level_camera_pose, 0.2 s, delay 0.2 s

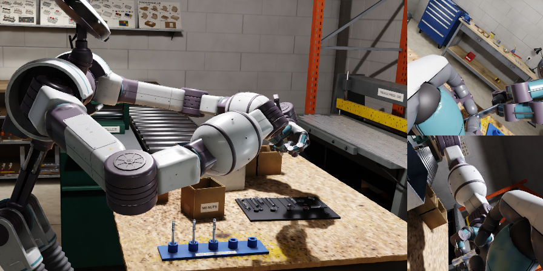R 252 372 1638, 50 69 52, -23 -48 85, 6, tips 24 40 133, 27 77 136, 9 54 93. L 258 407 1651, -58 40 -71, -78 -2 63, 0, tips 25 -45 133, 27 -69 135, 9 -56 78. Base. Camera 615, 1 21 98, 100 -4 0
R563593659550569552477452585006t500500500i500500500m500500500 L565602663442540429422498563000t500500500i500500500m500500500 B500500500

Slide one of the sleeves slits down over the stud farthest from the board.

R563594660550569552477452585006m500500499 L564602663442540429422498563000t500497499i501504498
